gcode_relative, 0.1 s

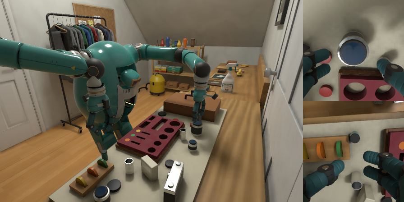R 278 -368 165, 0 -1 -100, 1 100 -1, 25, tips 0 -21 143, 12 21 145, -12 21 145. L 545 15 116, 0 0 -100, 0 -100 0, 64, tips 0 41 145, 12 -40 147, -12 -40 147. Base. Camera 731 -756 508, -47 80 -37, 87 50 -2

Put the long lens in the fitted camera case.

T1 G91 G1 X0.0 Y0.0 Z0.0 A0.0 B0.0 C0.0 S39.1
T2 G91 G1 X0.1 Y0.0 Z-7.4 A0.0 B0.0 C0.0 S65.2
